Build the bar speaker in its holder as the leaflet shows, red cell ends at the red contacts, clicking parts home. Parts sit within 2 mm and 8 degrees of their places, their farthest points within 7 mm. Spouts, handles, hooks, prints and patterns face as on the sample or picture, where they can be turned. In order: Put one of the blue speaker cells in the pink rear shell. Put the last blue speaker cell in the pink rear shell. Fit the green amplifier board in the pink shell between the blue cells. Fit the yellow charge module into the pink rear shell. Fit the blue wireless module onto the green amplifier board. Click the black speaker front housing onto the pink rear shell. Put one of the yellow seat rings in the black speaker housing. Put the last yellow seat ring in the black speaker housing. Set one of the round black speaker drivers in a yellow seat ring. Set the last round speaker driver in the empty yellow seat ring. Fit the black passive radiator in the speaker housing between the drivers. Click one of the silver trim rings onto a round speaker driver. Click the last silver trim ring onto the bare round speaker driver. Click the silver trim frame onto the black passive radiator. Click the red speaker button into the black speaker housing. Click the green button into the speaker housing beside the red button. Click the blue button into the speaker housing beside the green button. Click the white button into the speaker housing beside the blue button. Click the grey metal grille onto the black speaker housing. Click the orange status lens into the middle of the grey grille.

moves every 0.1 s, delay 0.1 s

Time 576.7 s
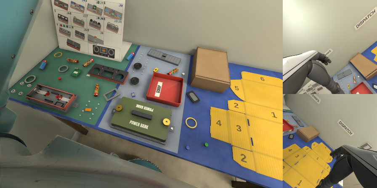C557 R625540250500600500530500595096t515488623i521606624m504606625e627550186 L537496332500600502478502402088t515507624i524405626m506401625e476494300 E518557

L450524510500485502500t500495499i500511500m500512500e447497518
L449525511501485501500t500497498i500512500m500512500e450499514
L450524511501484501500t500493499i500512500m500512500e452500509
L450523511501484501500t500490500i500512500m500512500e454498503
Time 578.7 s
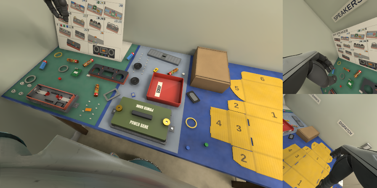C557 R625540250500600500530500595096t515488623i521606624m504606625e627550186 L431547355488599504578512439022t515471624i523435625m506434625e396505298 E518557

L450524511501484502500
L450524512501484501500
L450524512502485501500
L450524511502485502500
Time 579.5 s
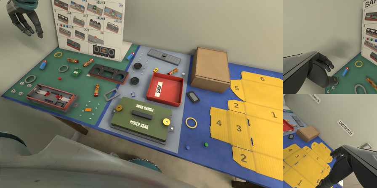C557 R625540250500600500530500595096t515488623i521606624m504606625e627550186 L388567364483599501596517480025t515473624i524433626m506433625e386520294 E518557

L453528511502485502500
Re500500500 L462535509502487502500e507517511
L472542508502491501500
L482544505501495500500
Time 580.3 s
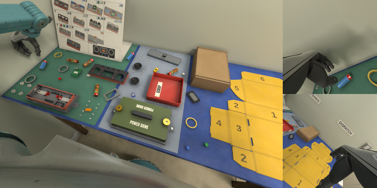C557 R625540250500600500530500595096t515488623i521606624m504606625e627550186 L363597369481598498598519506025t515473624i524433626m506433625e390533302 E518557

L500514501
L501507501
hold
hold
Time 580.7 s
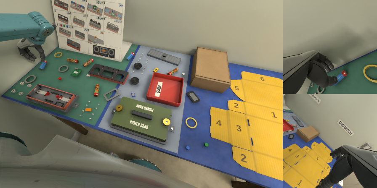C557 R625540250500600500530500595096t515488623i521606624m504606625e627550186 L363604370481598499598519506025t515473624i524433626m506433625e391536303 E518557

hold
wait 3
L497505500
L495510500
L495513500
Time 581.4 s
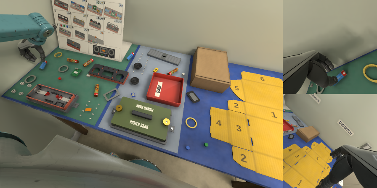C557 R625540250500600500530500595096t515488623i521606624m504606625e627550186 L363605369481598499598519506025t515473624i524433626m506433625e391536303 E518557

L496514500
L497515500
L499514500
L500512500
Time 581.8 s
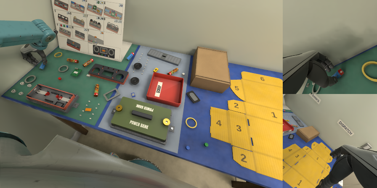C557 R625540250500600500530500595096t515488623i521606624m504606625e627550186 L361611369481598499598519506025t515473624i524433626m506433625e393539304 E518557

L500509500
L500505500
hold
Lt501502500
hold
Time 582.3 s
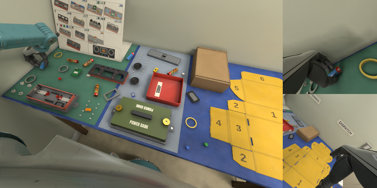C557 R625540250500600500530500595096t515488623i521606624m504606625e627550186 L361614370482598499598518506024t514472624i524433626m506433625e393540305 E518557

hold
L499502500t501497501i500506500m500505500
L499501500
Li500506500m500506500
Lt501495500i500506500m500506500
Lt501494500i500506500m500505500
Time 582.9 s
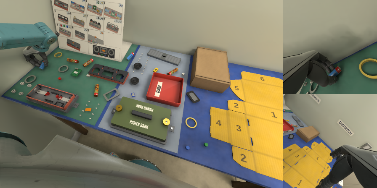C557 R625540250500600500530500595096t515488623i521606624m504606625e627550186 L361613370482598499598518506018t514471625i524438626m506438626e393540305 E518557

Lt501498500i500506500m500506500
Lt501494498i499503499m500502499
L499501500t501487496i498505497m500504497
L499500500t502481494i498506497m499506496
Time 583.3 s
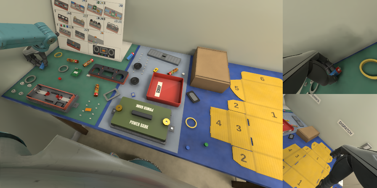C557 R625540250500600500530500595096t515488623i521606624m504606625e627550186 L361613370481598499598519506014t515471625i525442626m506442626e393540305 E518557

L500497499i498507497
L501495499i499508497m499507497
L502493499i499509497
L503493499
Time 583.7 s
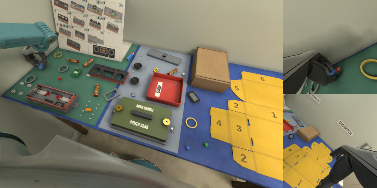C557 R625540250500600500530500595096t515488623i521606624m504606625e627550186 L361612369481598499598519506012t515469624i524441626m506441625e393540304 E518557

L504493499
L506493499
L505494499
hold
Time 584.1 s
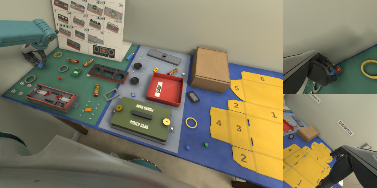C557 R625540250500600500530500595096t515488623i521606624m504606625e627550186 L363609369481598499598519506012t515469624i524442625m506441625e392538304 E518557

L500499499
hold
hold
L501489498
L502478496
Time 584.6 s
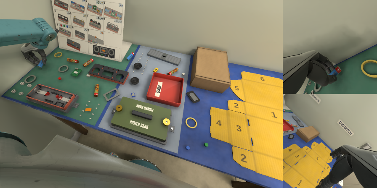C557 R625540250500600500530500595096t515488623i521606624m504606625e627550186 L364609369481598499598519506012t515469624i524442625m506441625e392538303 E518557

L503476491500505500500
L505482487500511500500
L506489486500515500500
L505493487500518500500
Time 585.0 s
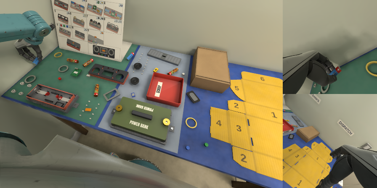C557 R625540250500600500530500595096t515488623i521606624m504606625e627550186 L365600365481598500598519499012t515469624i524442625m506441625e385535296 E518557

L505496487500519500500
L505497487500519500500
L506498486500520500500
L506499485500520500500
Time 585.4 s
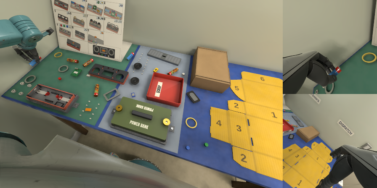C557 R625540250500600500530500595096t515488623i521606624m504606625e627550186 L368598360482598506594519473012t515469624i524442625m506441625e376536284 E518557

L506500484500519500500
L506500484500519500500
L506500483499519500500e490514463
L505500483499519500500
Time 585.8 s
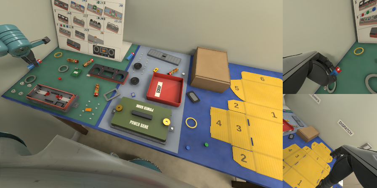C557 R625540250500600500530500595096t515488623i521606624m504606625e627550186 L370598354483598511583520447012t515469624i524442625m506441625e370540269 E518557

L506500484500519499500
L506500484500519499500
L506500483500519500500
L506500483500520500500
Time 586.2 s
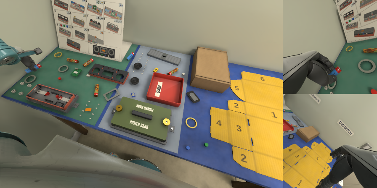C557 R625540250500600500530500595096t515488623i521606624m504606625e627550186 L373597347487598514565519426012t515469624i524442625m506441625e367545254 E518557

L506500484500520499500
L505500484500519500500
L505500484500519500500e502501471
L506501484500519500500
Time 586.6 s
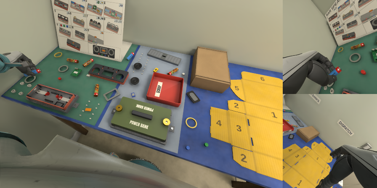C557 R625540250500600500530500595096t515488623i521606624m504606625e627550186 L376597340492598517541519411012t515469624i524442625m506441625e367547240 E518557

L506501484500519499500
L506501484499520499500
L506500484500520500500
L505501484500519500500e502480488
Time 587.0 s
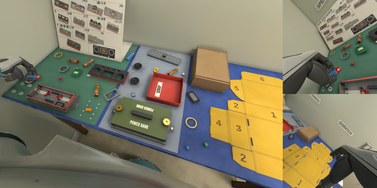C557 R625540250500600500530500595096t515488623i521606624m504606625e627550186 L379598333497598519514519403012t515469624i524442625m506441625e368544230 E518557

L505502485500519500500e502480493
L505502487500519500500
L504502489500517500500
L503503491500515500500
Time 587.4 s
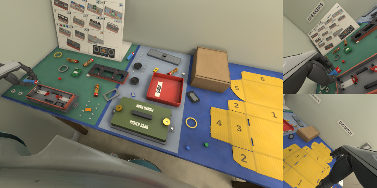C557 R625540250500600500530500595096t515488623i521606624m504606625e627549186 L381598327502598519487519403012t515469624i524442625m506441625e369534226 E518557

L504505491500512500500
L504506491500509500500
L503509493
L502510496
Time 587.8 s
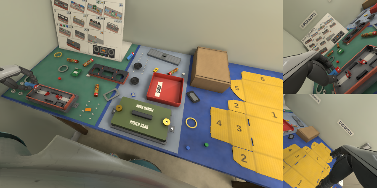C557 R625540250500600500530500595096t515488623i521606624m504606625e627549186 L383600323505598519470519406012t515469624i524442625m506441625e370537224 E518557

L501508498
hold
hold
hold
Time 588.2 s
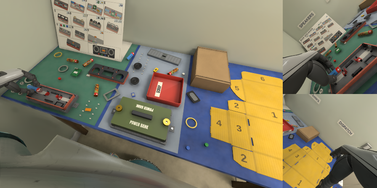C557 R625540250500600500530500595096t515488623i521606624m504606625e627549186 L383603322506598518469519407012t515469624i524442625m506441625e370538224 E518557

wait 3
L502503501
L503505501500499499500
L502506501
L501506500500499500500
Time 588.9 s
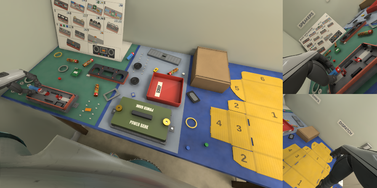C557 R625540250500600500530500595096t515488623i521606624m504606625e627549186 L384604322506598518470519407012t515469624i524442625m506441625e370538224 E518557

L501505500
L501504500
L500504500
L499504500
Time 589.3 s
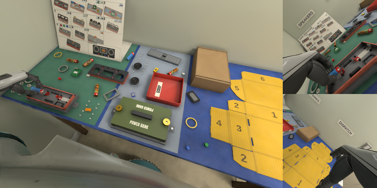C557 R625540250500600500530500595096t515488623i521606624m504606625e627549186 L384606322506598518471519406012t515469624i524442625m506441625e369538225 E518557

L500504500
L500504500
L500504500
L500505500
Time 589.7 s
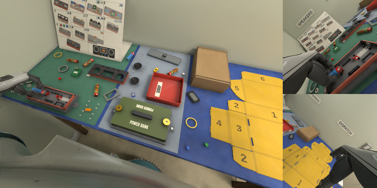C557 R625540250500600500530500595096t515488623i521606624m504606625e627549186 L384608322506598519471519406012t515469624i524442625m506441625e369538226 E518557

L500506500
L500506499
Lt501483495i498509497m500507497
hold
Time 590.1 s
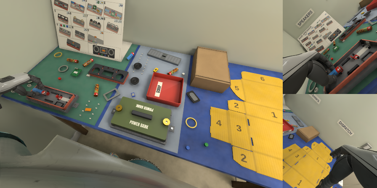C557 R625540250500600500530500595096t515488623i521606624m504606625e627550186 L384609322506598519471520406012t514469624i524442625m506441625e369539226 E518557

L500503500
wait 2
L500505500499500500500t502478493i497512496m500509496
L500506500t502477492i497512495m500510495
L500507500
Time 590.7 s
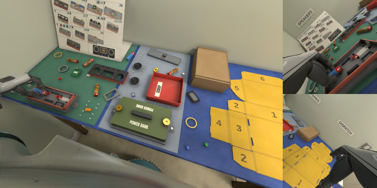C557 R625540250500600500530500595096t515488623i521606624m504606625e627550186 L384609323506598519471520406012t514468624i524442626m507441625e369539226 E518557

L500509500498500500500
L500510499
L500511499
hold
